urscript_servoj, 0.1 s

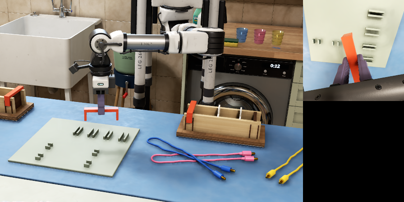R joints -26 99 86 99 81 92 5, 713 -210 136, 1 0 -100, -98 -20 -1, 19. Torso joints 661. Base. Camera 1984 63 721, -92 -8 -39, -10 100 2
servoj([-0.4571, 1.7202, 1.5007, 1.7269, 1.4187, 1.6106, 0.0930])
rq_move(211)
set_torso([0.661])
set_base([0.000, 0.000, 0.0000])

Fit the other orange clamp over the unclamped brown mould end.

servoj([-0.6040, 1.7486, 1.4660, 1.8393, 1.3781, 1.6271, -0.0263])
rq_move(254)
